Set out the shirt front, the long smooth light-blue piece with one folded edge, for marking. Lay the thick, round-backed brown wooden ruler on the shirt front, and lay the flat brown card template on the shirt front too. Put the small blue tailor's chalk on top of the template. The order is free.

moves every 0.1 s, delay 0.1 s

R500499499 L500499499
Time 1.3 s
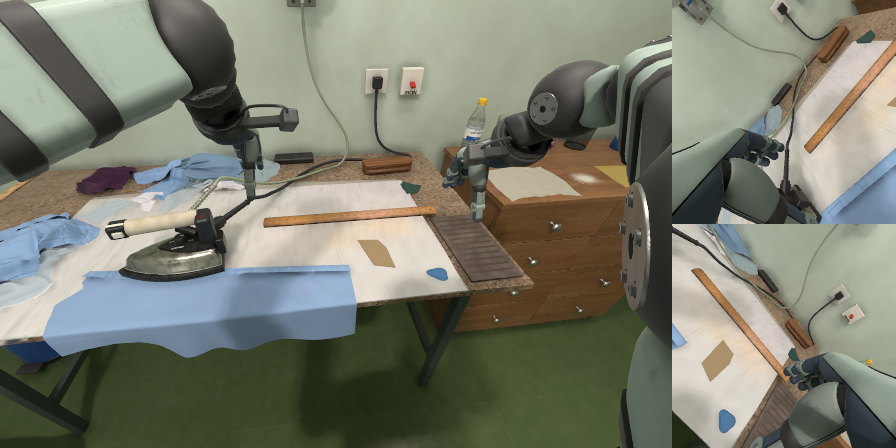C539 R552568344500600500487500599081t513490603i518589604m503590605r489590602e532515257 L468562349500600500512500401081t513510603i518411604m503411605r489410602e443520262

Rm500499500
Ri498500500m500484499r500491501
Ri496500500m500463488r500464495
Ri496500500m501452468r502446473
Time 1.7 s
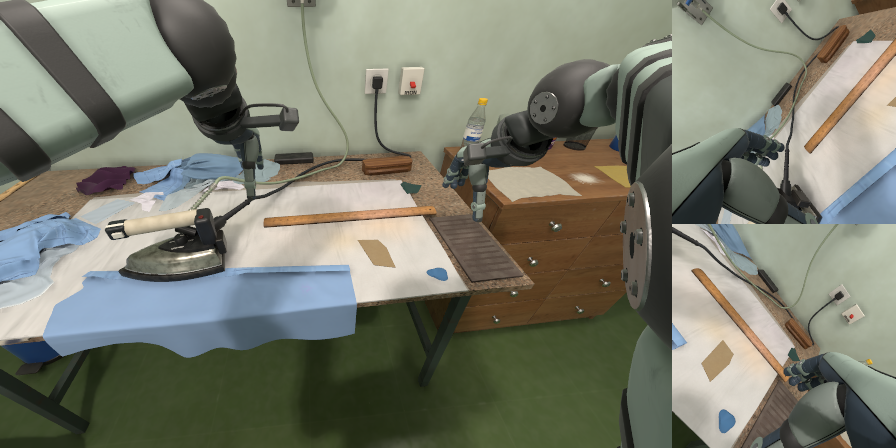C539 R553568344500600500487500599079t513490603i516589604m503573604r489578603e533515257 L468562349499600500512500401081t513510603i518411604m503411605r489410602e443520262

Ri497500500m502462463r502455456
Rm502482471r502478459
Rm501495487r501496477
Rm500498494
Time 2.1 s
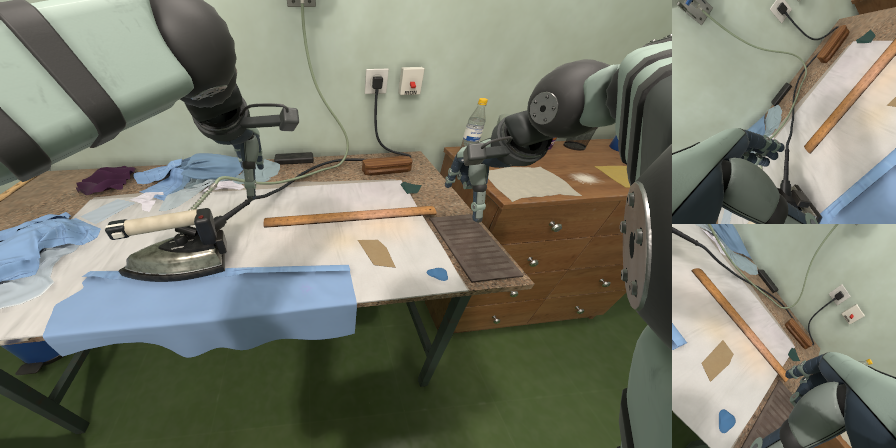C539 R553568344500600500487500599061t513490603i513589604m505537568r491534560e533515257 L468562349499600500512500401081t513510603i518411604m503411605r489410602e443520262

Rm500500496r500500497
hold
Re507497496
Re511495493
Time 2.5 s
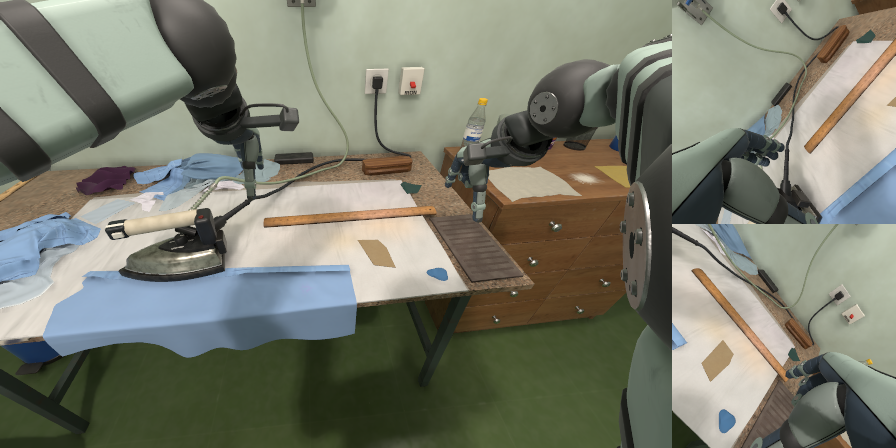C539 R553568344500600500486500599061t513489603i513589604m505537563r491534556e534515256 L468562349500600500512500401081t513510603i518411604m503411605r489410602e443520262

R497506503501504501500t500504501i500497501
R492517510502511503500t500507501i500493501
R487524515502516505500t500509499i499490498 L499500499
R490516510502512503500t500507498i500493498
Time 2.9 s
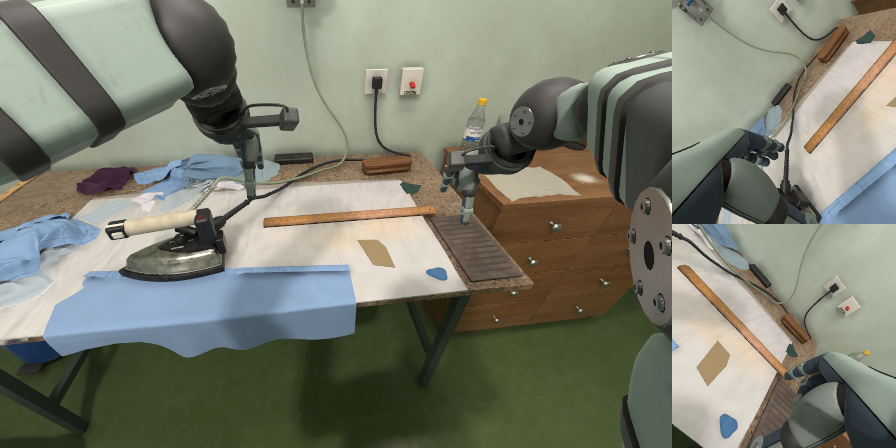C539 R550573348497600502497498600053t513494604i513584605m505537563r491534556e533515257 L468562349499600500512500401081t513510603i518411604m503411605r489410602e443520262

R496505503t500507500i500495501
Rt500514501i500488500m500500498r500500498
Rt500501500i500499500m500500499r501500500
R501499498t500506501i500493499m500500499r500500499
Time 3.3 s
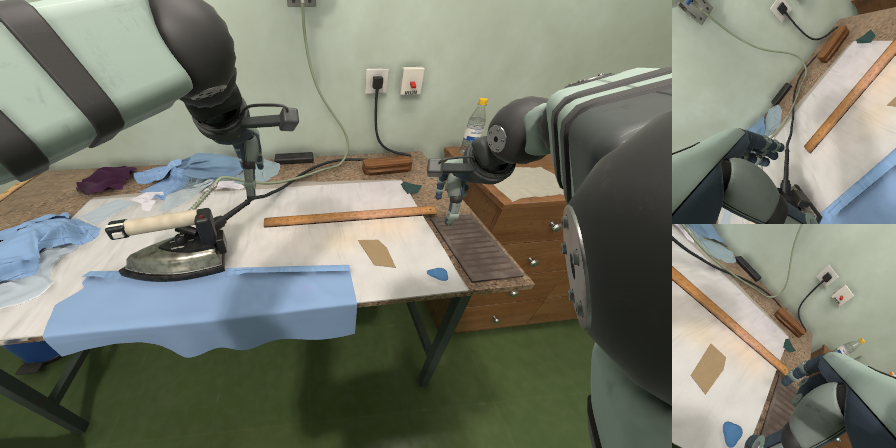C539 R548576350495600503505497600037t513506604i513572605m505537562r491534555e529517258 L468562349500600500512500401081t513510603i518411604m503411605r489410602e443520262

Rt501510500i501491499m500500497r500500498
R497505502500503501500t500495499i500504499m500500501r500500501e503499502
R494512507501507503500t500497500i500504500m500500501r500500501e503500504
R490522513502513504500t500498500i500502500m500500499r500500499e501503508
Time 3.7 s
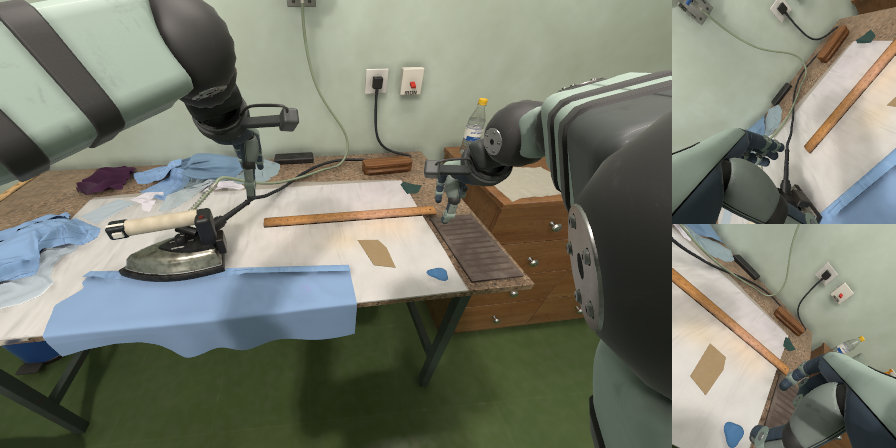C539 R548578350494600504508497600033t513508604i513570604m505537561r492534554e530516258 L468562349499600500512500401081t513510603i518411604m503411605r489410602e443520262

R486531518502518505500t500505500i500495500e500505514
R483537522503521506500t500506500i500494500e500507520
R482539523504522506500t500505500i500495500m500500497r500500498e501510526
R482540523504523506500i500497500r500500498e502514530
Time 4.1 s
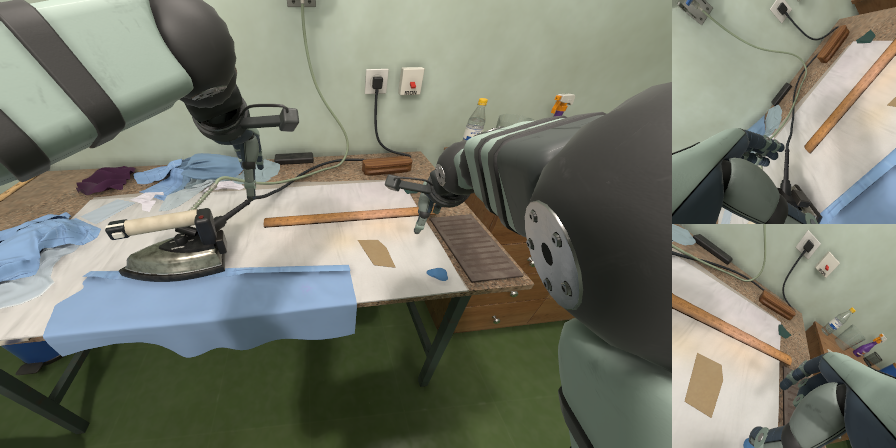C539 R541592359488599509535495594030t513510604i513568604m505537559r492534553e530518263 L468562349499600500512500401081t513510603i518411604m503411605r489410602e443520262

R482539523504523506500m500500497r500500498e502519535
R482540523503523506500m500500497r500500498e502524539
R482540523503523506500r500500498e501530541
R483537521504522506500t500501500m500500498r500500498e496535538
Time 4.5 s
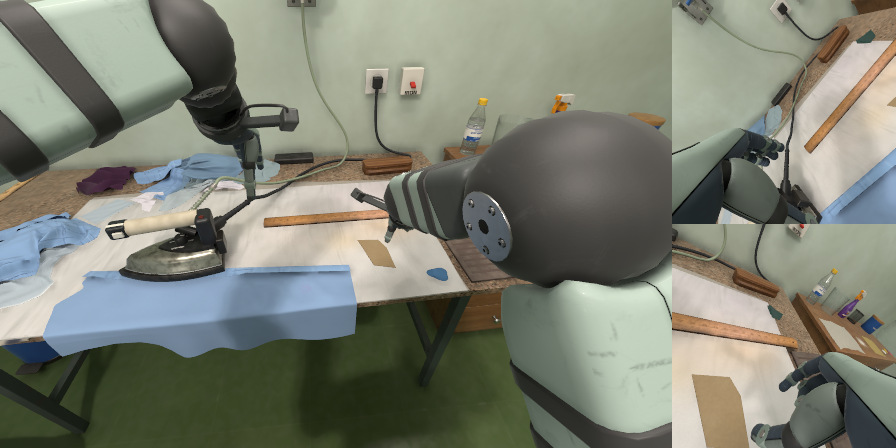C539 R532612371482596520568497573027t513512604i513566604m505537555r492534550e531529282 L468562349500600500512500401081t513510603i518411604m503411605r489410602e443520262

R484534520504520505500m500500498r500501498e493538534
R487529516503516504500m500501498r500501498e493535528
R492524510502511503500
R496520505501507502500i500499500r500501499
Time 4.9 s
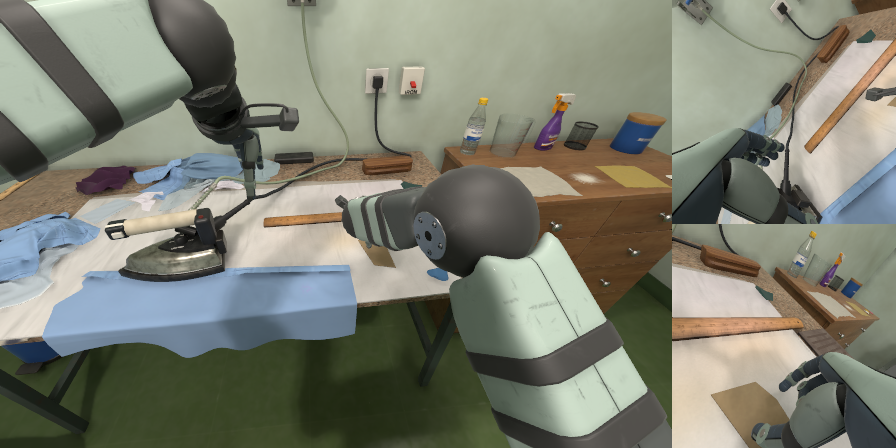C539 R526624378482594528583500556026t513513604i513566604m505537553r492535548e530540291 L468562349500600500512500401081t513510603i518411604m503411605r489410602e443520261

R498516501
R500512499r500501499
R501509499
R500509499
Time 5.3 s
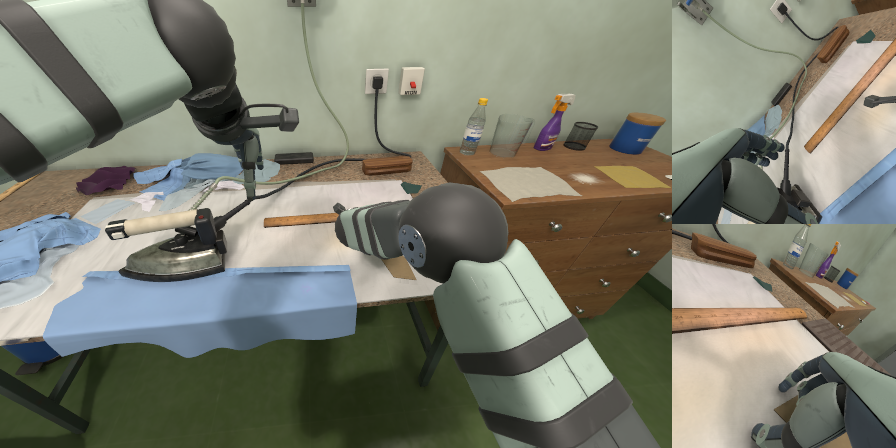C539 R526630380482594529586501552026t513513604i513565604m505538553r492536547e528546296 L468562349500600500512500401081t513510603i518411604m503411605r489410602e443520262

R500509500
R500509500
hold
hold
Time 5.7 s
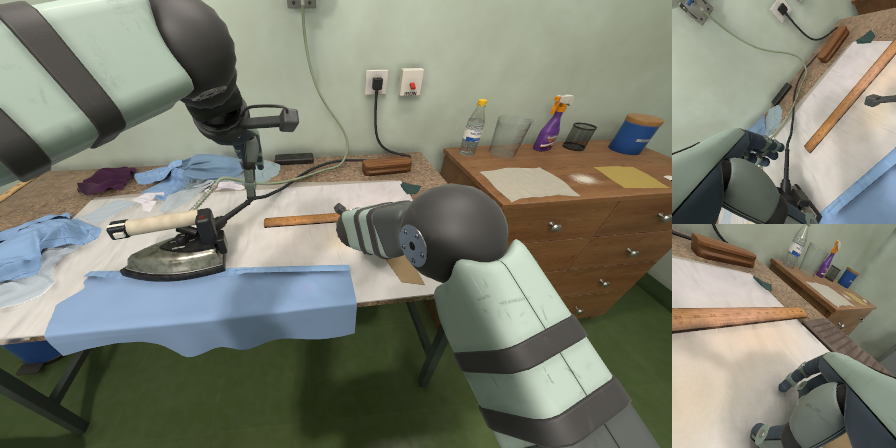C539 R526630381481594529586501552027t514512604i513565604m505538553r492536547e528547297 L468562349500600500512500401081t513510603i518411604m503411605r489410602e443520263

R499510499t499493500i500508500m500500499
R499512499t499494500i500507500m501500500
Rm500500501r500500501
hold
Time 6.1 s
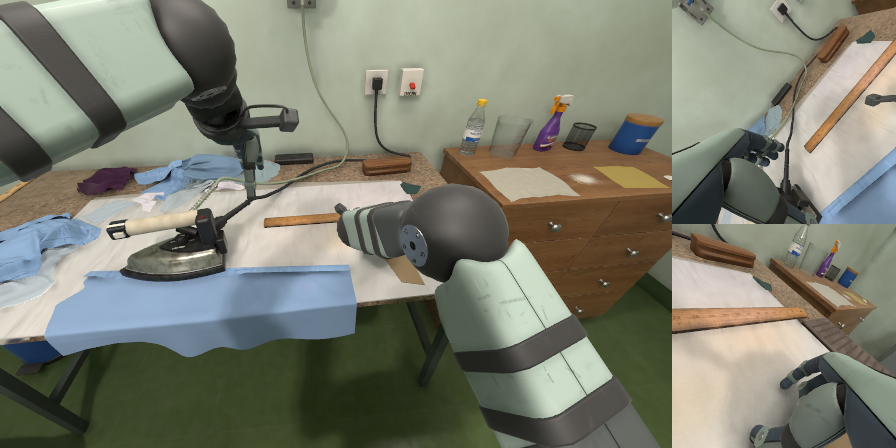C539 R526630381481594530586501552031t514510604i513570604m506538552r492536547e528547297 L468562350500600500512500401081t513510603i518411604m503411605r489410602e443520263

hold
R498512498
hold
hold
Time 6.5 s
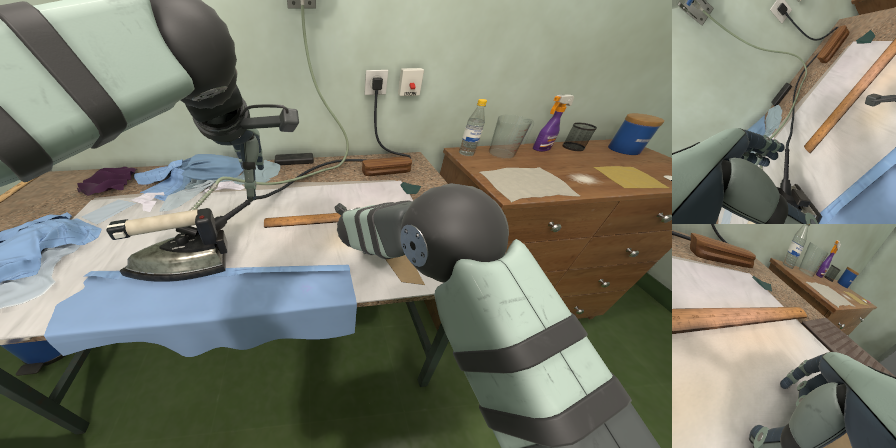C539 R526630381481594530586501552032t514510603i513570604m505538554r492536548e528547297 L468562350500600500512500401081t513510603i518411604m503411605r489410602e443520263

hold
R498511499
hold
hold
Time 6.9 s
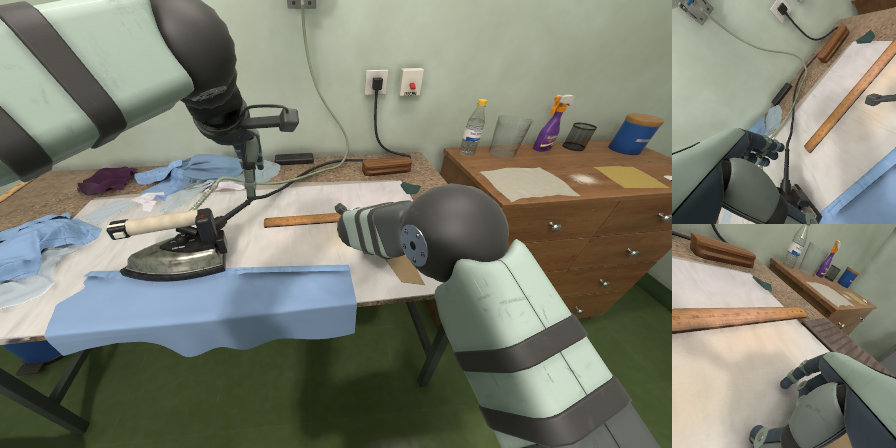C539 R526630381481594530586501552032t514510603i513570604m505538554r492536548e528547297 L468562350500600500512500401081t513510603i518411604m503411605r489410602e443520263

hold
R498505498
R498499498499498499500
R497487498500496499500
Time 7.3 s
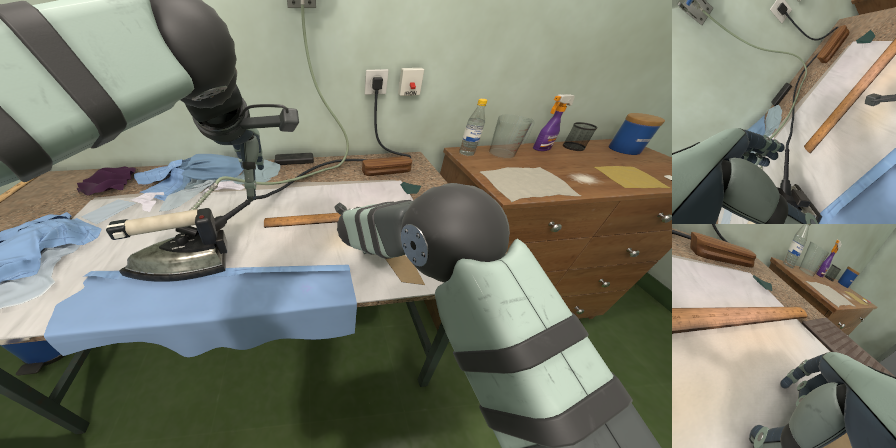C539 R526630380481594529585501552032t514510604i513571604m505538554r492536548e528547296 L468562349500600500512500401081t513510603i518411604m503411605r489410602e443520262

R496475495501493499500
R489472487501485499500 L500498496
R480479479500477500500
R475489475500473500500t500494497i500504495m500499509r500498508
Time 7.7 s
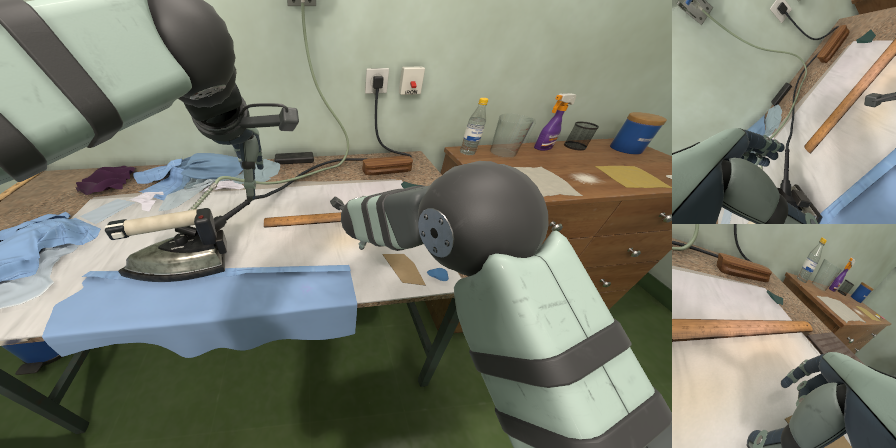C539 R522621376477594526575500566036t513506604i513572604m505538554r492536548e530539291 L468562349500600500512500401081t513510603i518411604m503411605r489410602e443520261

R473497475500471500500t500496494i500502493
R472501475500471500500t500497494
R472500475500471501500t499501494i499498494
R472499474500471501500t500505493i500496494
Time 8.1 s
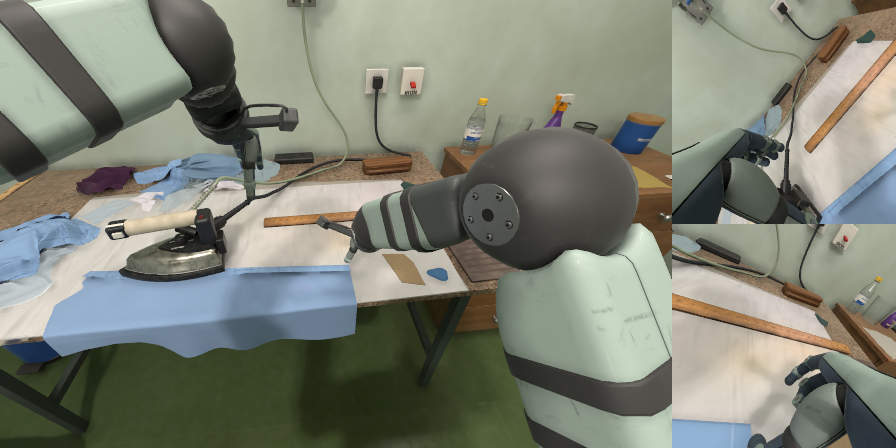C539 R510620365469594514541500591040t513503599i513573597m505537562r492534555e534530285 L468562349500600500512500401081t513510603i518411604m503411605r489410602e443520261

R478499478500477500500t500506493i500496495
R489500489500489500500t500505495i500496497
Rt500504497i500496499
Rt500505499i500495500
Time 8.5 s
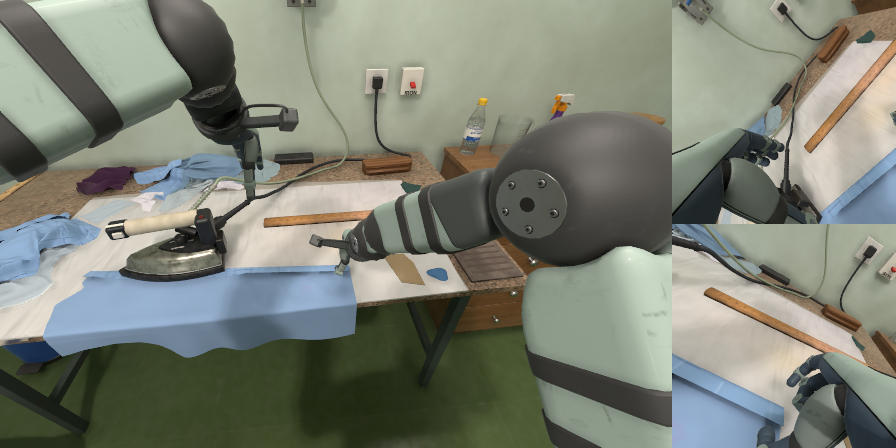C539 R502620358466594506516500599031t513509592i513568591m505537562r492534555e538527283 L468562349500600500512500401081t513510603i518411604m503411605r489410602e443520262

Ri501495500
Rt501504500i501495500
Rt501504500i501495500
Rt501504500i501495500
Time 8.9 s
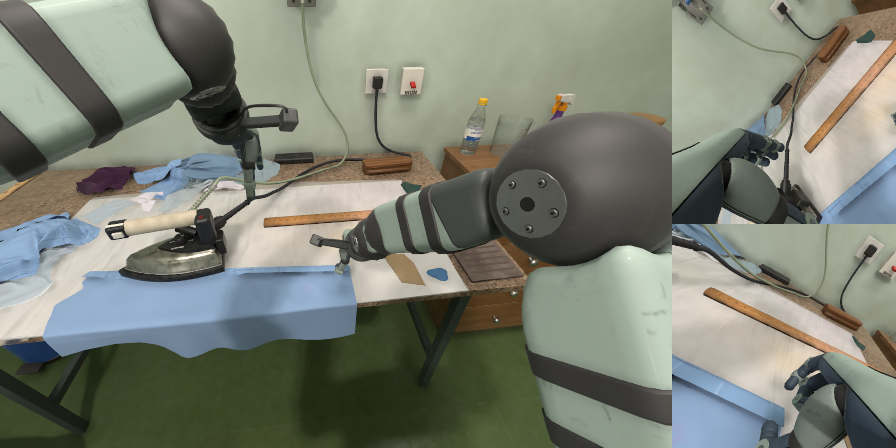C539 R502620358466594506516500599024t513514591i514562592m505537562r492534555e538527283 L468562349500600500512500401081t513510603i518411604m503411605r489410602e443520261

Ri500495500
Ri500495500
Rt500502499i500495500
Rt500504499i500495500
